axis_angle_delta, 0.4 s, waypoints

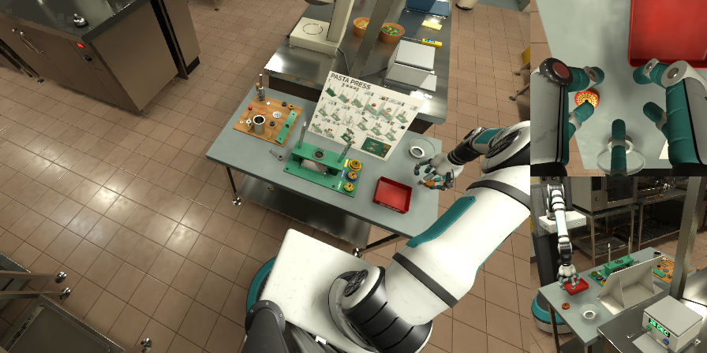R 656 -241 106, -1 1 -100, 81 59 0, 62, tips 0 -39 146, 37 -12 147, 23 32 147, -23 32 147, -37 -12 147. Base. Camera 2 212 890, 43 19 -88, 41 -91 0

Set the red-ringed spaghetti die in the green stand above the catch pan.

position: 5.4 -5.8 -3.0; rotation: -0.23 -0.75 0.62 0.6; gripper: 6.2; thumb: 0.0 0.0 0.0; index: 0.0 0.0 0.0; middle: 0.0 0.0 0.0; ring: 0.0 0.0 0.0; little: 0.0 0.0 0.0
base: -0.1 0.0 0.0
